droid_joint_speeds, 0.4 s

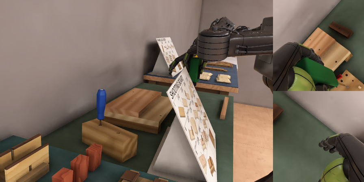R joints 77 86 -89 120 50 -57 59, 438 -397 142, 0 -1 -100, 98 -21 0, 96, tips 15 -12 123, 21 106 124, 4 106 125, -12 107 121, -29 104 102. L joints 82 19 -78 127 52 -94 77, 371 -39 229, 0 -1 -100, -91 42 0, 35, tips 16 -20 124, 23 -70 125, 5 -71 125, -12 -70 122, -28 -67 109. Torso joints 445. Base. Camera 435 1087 408, 17 -95 -26, -98 -19 7

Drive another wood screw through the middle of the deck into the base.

[0.00, 0.00, 0.00, 0.00, 0.00, 0.00, 0.00, 0.00, 0.000, 0.000, 0.000, 0.000, 0.000, 0.000, 0.000, 0.000, 0.000, 0.000, 0.000, 0.000, 0.000, 0.000, 0.000, -0.03, -0.01, -0.03, 0.00, -0.05, 0.02, 0.01, 0.78, 0.000, 0.000, 0.000, 0.000, 0.000, 0.000, 0.000, 0.000, 0.000, 0.000, 0.000, 0.000, 0.000, 0.000, 0.000, 0.000, 0.000, 0.000, 0.000]
